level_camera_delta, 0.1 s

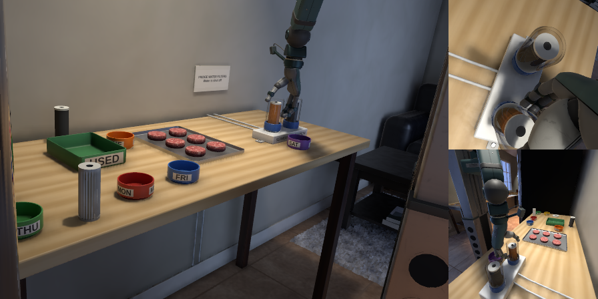R 201 243 1333, -54 80 -27, 72 60 35, 69, tips 15 6 125, 21 91 125, 4 90 125. Camera 361, 3 30 95, 99 -11 0

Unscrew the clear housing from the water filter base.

R498500502501444501485t500518500i500486500m501492499
